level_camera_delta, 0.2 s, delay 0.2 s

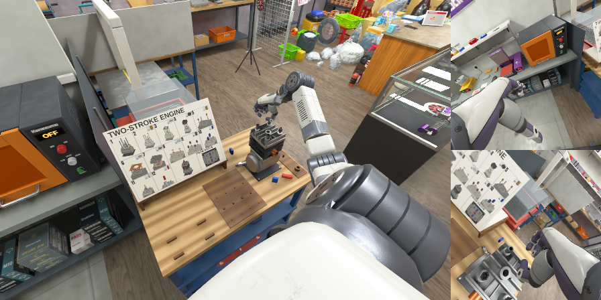R 163 540 686, 0 100 0, -75 1 67, 11, tips 18 28 106, 17 66 108, 7 43 74, -10 40 66, -21 39 59. L -575 301 -156, 12 98 12, 70 0 -71, 96, tips 15 12 123, 21 -106 124, 4 -106 125, -13 -107 122, -28 -104 102. Base. Head -44 47. Camera 816, 0 73 68, 100 0 0

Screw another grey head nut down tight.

R482501491500444501501t500500500i500500500m500500499r500500500l500500500 L500500500 B500500500
